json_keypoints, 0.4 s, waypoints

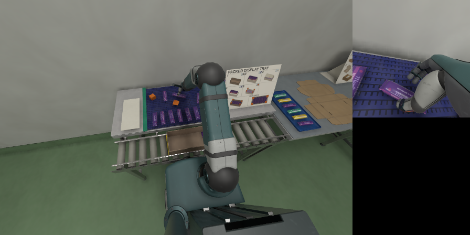R 733 52 912, 14 33 -93, 92 -40 0, 50, tips 15 14 124, 21 79 126, 4 79 126. Base. Head -7 56. Camera 11 164 1610, 56 -7 -83, -12 -99 0
{"arm": {"points": [716.6, 12.3, 1024.0, 701.4, 65.7, 912.0, 765.2, 37.7, 911.7], "thumb": [15.3, 14.5, 124.4], "index": [21.3, 79.3, 125.5], "middle": [3.9, 78.9, 125.7]}, "base": [0.0, 0.0, 0.000], "head": [-0.121, 0.976]}

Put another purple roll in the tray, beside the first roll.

{"arm": {"points": [718.8, 10.6, 998.5, 709.0, 61.6, 886.5, 762.3, 38.2, 886.3], "thumb": [15.3, 19.5, 124.4], "index": [21.3, 74.3, 125.5], "middle": [4.0, 71.9, 125.7]}}
